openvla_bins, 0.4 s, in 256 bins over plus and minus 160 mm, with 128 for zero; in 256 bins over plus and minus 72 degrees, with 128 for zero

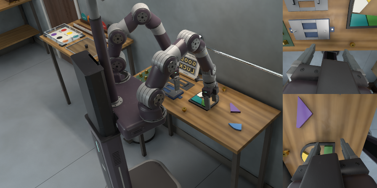R 395 53 1792, 19 82 54, -62 52 -59, 68. L 181 -58 1868, 12 79 60, 48 48 -73, 94. Base. Camera 1226, -13 -79 -60

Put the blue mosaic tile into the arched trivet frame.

173 162 73 128 106 117 185 128 128 128 128 128 128 255 128 128 128
